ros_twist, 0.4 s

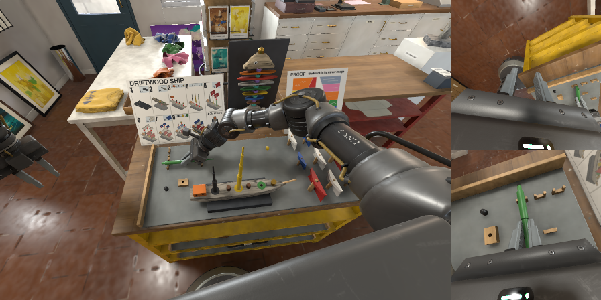R 607 33 846, 11 68 -72, 99 -17 -1, 11. L 526 423 1001, -11 -9 -99, 67 -74 -1, 35. Base. Camera 126 -19 1456, 62 -16 -76, -26 -97 0

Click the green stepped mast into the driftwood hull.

right_twist: {linear: {x: -0.053, y: -0.207, z: 0.100}, angular: {x: -0.82, y: 0.38, z: -1.19}}
right_gripper: {position: 0.000}
left_twist: {linear: {x: 0.000, y: 0.000, z: 0.000}, angular: {x: 0.00, y: 0.00, z: 0.00}}
left_gripper: {position: 0.035}
cmd_vel: {linear: {x: 0.000, y: 0.000}, angular: {z: 0.000}}
